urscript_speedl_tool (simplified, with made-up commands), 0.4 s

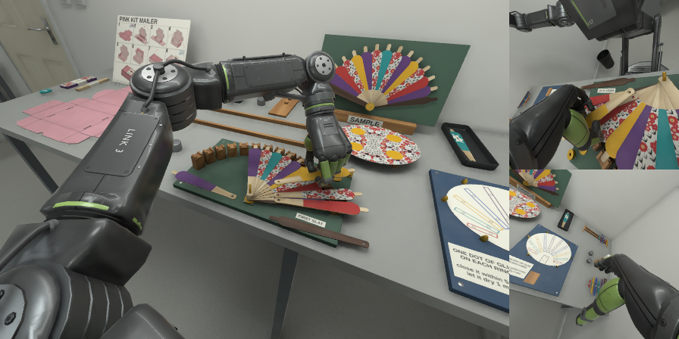R 556 90 34, 0 100 0, 58 0 82, 96, tips 15 -12 123, 21 106 124, 4 106 125, -13 107 122, -28 104 102. L 133 339 377, 1 100 -3, -23 3 97, 10, tips 18 -28 107, 18 -63 108, 7 -44 69, -10 -41 61, -22 -40 56. Base. Head 35 40. Camera 1252, 0 64 77, 100 0 0

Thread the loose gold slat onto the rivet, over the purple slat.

right: speedl(in_tool([-0.001, 0.000, 0.000, 0.00, 0.00, 0.00]), a=5)
right: rq_move(0)
right: set_thumb([0.000, 0.000, 0.000])
right: set_index([0.000, 0.000, 0.000])
right: set_middle([0.000, 0.000, 0.000])
right: set_ring([0.000, 0.000, 0.000])
right: set_little([0.000, 0.000, 0.000])
left: speedl(in_tool([0.070, 0.044, -0.058, -0.09, -0.03, -0.76]), a=5)
left: rq_move(234)
left: set_thumb([0.000, 0.000, 0.000])
left: set_index([0.000, 0.000, 0.000])
left: set_middle([0.000, 0.000, 0.000])
left: set_ring([0.000, 0.000, 0.000])
left: set_little([0.000, 0.000, 0.000])
set_base([0.000, 0.000, 0.000])
set_head([0.00, 0.00])
